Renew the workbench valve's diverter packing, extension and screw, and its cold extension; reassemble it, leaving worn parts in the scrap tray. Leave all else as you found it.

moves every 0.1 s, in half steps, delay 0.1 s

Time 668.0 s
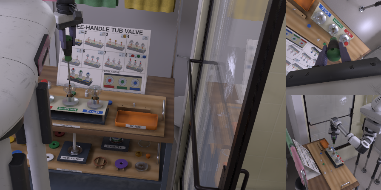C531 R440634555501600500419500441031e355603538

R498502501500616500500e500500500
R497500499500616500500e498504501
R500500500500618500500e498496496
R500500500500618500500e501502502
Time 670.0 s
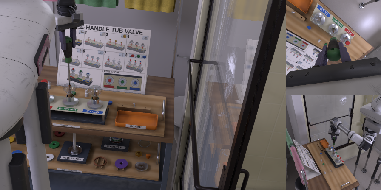C531 R440635555500600501437501423031e353595533

R501508502500384500500e501512506
R501508502500384500500e497502499
R501508502499384498500e496500497
R501508502500384500500e497508504
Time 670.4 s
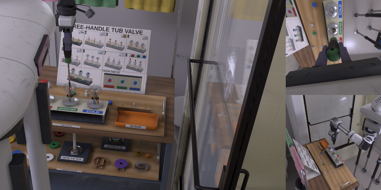C531 R440635555500600501527500404031e354594533

R501508502500384500500e497508504
R499508503500384500500e496504500
R498508501500384500500e496504500
R498508501500382500500e496500497
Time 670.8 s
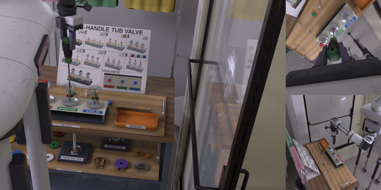C531 R440635555500600500585500447031e354595534

R498508501500382500500e497502499
R498508501500384500500e497502499
R498508501500384500500e499498498
R500508500500384500500e498496496
